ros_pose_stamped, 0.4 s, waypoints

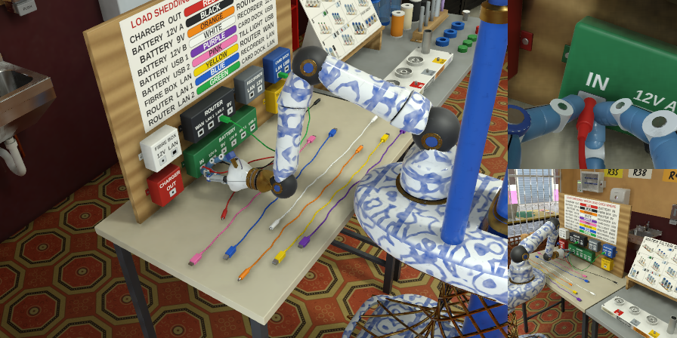R 628 220 63, 99 11 -10, 8 -97 -23, 4, tips 0 -16 146, 6 5 144, -5 4 143. Base. Camera -273 1089 975, 52 -61 -60, -80 -60 -8
pose: {position: {x: 0.6277, y: 0.2203, z: 0.0631}, orientation: {x: -0.741, y: 0.045, z: -0.660, w: 0.112}}
gripper: {position: 0.0042}
thumb: {thumb_x: 0.0000, thumb_y: -0.0158, thumb_z: 0.1462}
index: {index_x: 0.0057, index_y: 0.0053, index_z: 0.1440}
middle: {middle_x: -0.0049, middle_y: 0.0045, middle_z: 0.1429}
base: {forward: 0.0000, left: 0.0000, turn_left: 0.000}

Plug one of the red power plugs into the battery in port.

pose: {position: {x: 0.6348, y: 0.2199, z: 0.0612}, orientation: {x: -0.745, y: 0.044, z: -0.657, w: 0.110}}
gripper: {position: 0.0125}
thumb: {thumb_x: 0.0000, thumb_y: -0.0193, thumb_z: 0.1458}
index: {index_x: 0.0104, index_y: 0.0067, index_z: 0.1440}
middle: {middle_x: -0.0095, middle_y: 0.0057, middle_z: 0.1428}
